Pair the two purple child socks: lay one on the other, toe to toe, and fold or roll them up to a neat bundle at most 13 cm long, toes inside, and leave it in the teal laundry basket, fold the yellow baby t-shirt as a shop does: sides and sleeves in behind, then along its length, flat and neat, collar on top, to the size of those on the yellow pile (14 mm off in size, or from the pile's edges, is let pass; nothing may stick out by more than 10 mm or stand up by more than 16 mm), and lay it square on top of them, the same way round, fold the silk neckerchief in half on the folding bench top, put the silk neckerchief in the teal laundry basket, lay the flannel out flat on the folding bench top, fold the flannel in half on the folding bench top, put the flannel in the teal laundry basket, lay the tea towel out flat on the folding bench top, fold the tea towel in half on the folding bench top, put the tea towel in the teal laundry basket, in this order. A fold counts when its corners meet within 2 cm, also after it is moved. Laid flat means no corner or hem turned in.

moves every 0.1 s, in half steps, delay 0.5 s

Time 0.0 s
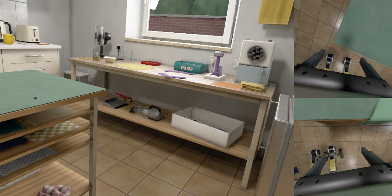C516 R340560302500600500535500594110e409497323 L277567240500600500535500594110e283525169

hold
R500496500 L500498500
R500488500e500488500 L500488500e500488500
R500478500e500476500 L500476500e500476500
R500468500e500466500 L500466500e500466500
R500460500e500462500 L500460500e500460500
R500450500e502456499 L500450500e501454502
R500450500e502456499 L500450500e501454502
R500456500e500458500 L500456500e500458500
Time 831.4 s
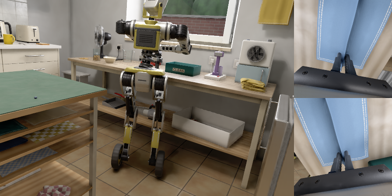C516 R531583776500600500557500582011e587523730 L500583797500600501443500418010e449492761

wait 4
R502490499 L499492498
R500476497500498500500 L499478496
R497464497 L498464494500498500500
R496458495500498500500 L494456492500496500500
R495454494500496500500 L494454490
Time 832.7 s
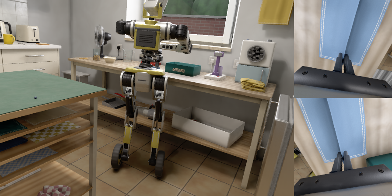C516 R531577775500600500556500583007e588521731 L499577796500600501445501417006e446487761

R480476470 L478476468
R472478458 L472480458
R467480449 L467480449
R465486443e490500503 L465484443
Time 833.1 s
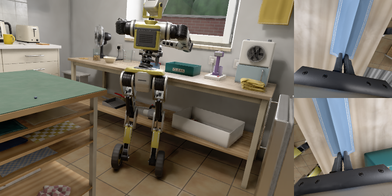C516 R529568773500600501554499584007e589518732 L498568793500600500446500416006e442481760

R462492440497500500500e485502504 L464492442
R461498439 L462500440498500501500e452496480
R458504436497500503500 L460504437496500501500e449510480
R457510434495500504500e483502504 L459508433494500502500
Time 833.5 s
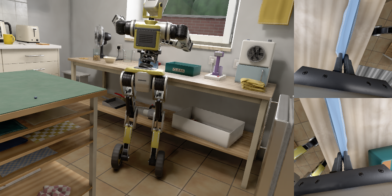C516 R524563764500600501554499584007e588517732 L492563784500600500446500416006e433476757

R460514434493500504500e482496507 L459512433493500504500e458516481
R468516446493500504500 L466516448492500506500e466526487
R476518463493500504500 L477518464494500505500
R487524482495500504500 L487524482495500504500
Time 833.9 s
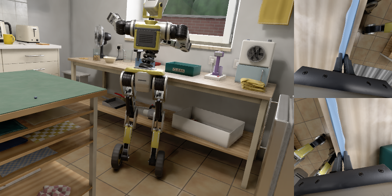C516 R515562751500600500554501584007e584519733 L484562771500600499446499416006e422474752

R496528495497500503500 L496530493
R500532500497500503500 L500534500496500501500
R503532503 L503532503
R508526512497500503500 L508526512497500503500
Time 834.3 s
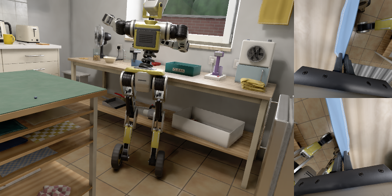C516 R508565740497600495554506584007e581520733 L476565760496600495446494416006e415478749

R516520525495500504500 L515520524497500503500
R525516539494500505500 L524514537495500504500
R530514545493500504500 L529514546493500504500
R529514546493500504500 L530514548493500504500
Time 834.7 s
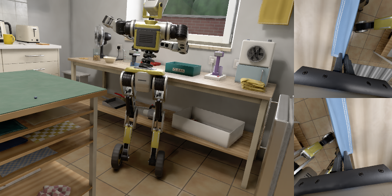C516 R508572739495600493554508584007e581524732 L476572759495600492446491416006e417482751

R529514546491500505500 L529516546491500505500
R529514544491500505500 L528514545492500506500
R528512542492500506500 L528512545492500506500
R525510542492500506500 L528510542491500505500
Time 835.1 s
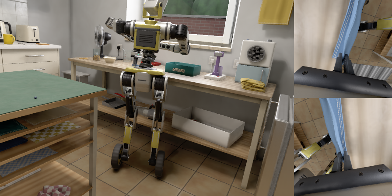C516 R513576746492599489554514583007e585524730 L481576766493599488446486417006e425485755

R525508542491500505500 L526508540491500505500
R525506539491500505500 L524506540494500505500
R523504536494500505500 L523504536494500505500
R519504529495500504500 L518504527495500504500
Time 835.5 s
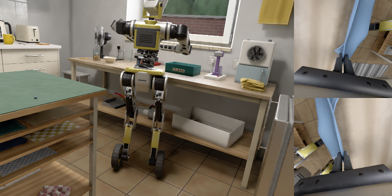C516 R519578756488598482553521582007e587524729 L487579776488598482447478418006e436490759

R511502519497500503500 L511504519497500503500
R506500510 L506502510
hold
L500500500
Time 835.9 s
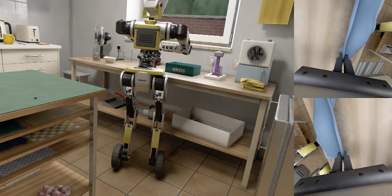C516 R525580765484596476551529581007e587523730 L493580785484596475448470420006e448495761

hold
R500498500 L498498501
R497488497503500497500 L499486498503500497500
R496474495506500495500 L496472495506500495500
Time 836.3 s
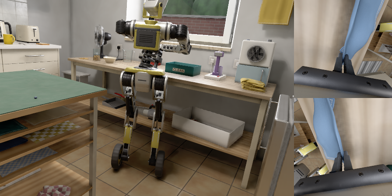C516 R526580767483595474551531580007e586523730 L494580787483595474449469420006e452497761

R495460491509500492500 L494460492510500494500
R492454488510500494500e514474507 L492454488510500494500
R490456485510500494500 L491456484510500494500
R490460482510500494500 L490460482510500494500
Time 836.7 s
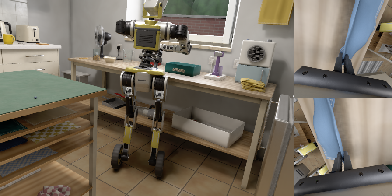C516 R526579767484596475551529581007e586523730 L494579787484596475448470420006e451496761

R486464478509500492500 L486464478509500492500e460464490
R481470471508500494500 L481470471508500494500
R476474463507500496500 L476474463507500496500
R474474457507500496500 L474474457507500496500
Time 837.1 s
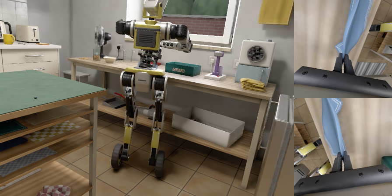C516 R524570764489598483553520582007e589518732 L492570785489598483447479418006e441488760

R472476455506500495500 L472476455506500495500
R472480458505500496500 L474480460505498496500
R478486468503500497500 L478486468
R488492479 L488492479502500499500
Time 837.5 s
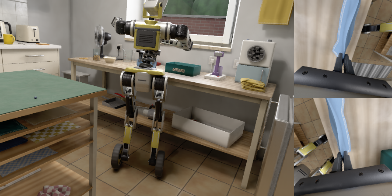C516 R520563758493599490554513584007e589515733 L488563778493599490446488417006e431480757

R494496490 L494496490
hold
L500500500
hold
